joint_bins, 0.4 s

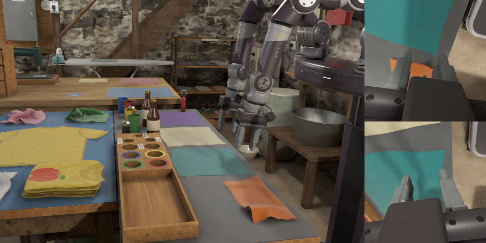R joints -13 49 25 97 -7 -1 111, 444 -98 94, 15 4 -99, -99 1 -15, 45. L joints -12 40 43 83 1 6 -79, 450 103 94, 14 -3 -99, -99 0 -15, 42. Torso joints 841. Base. Camera 897 1111 486, -21 -94 -28, -98 21 3

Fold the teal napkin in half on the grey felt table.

132 144 120 91 168 167 84 113 129 156 106 95 122 166 132 106 128 128 128 128
